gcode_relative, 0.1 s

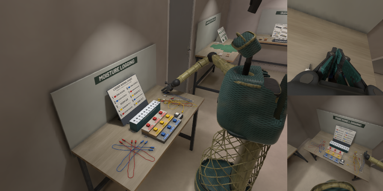R 825 -452 31, 71 -14 -69, -19 -98 0, 2. Base. Camera 210 1427 1166, 36 -77 -52, -92 -40 -5

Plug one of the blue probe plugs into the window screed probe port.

G91 G1 X0.0 Y0.0 Z0.0 A0.0 B0.0 C0.0 S0.0
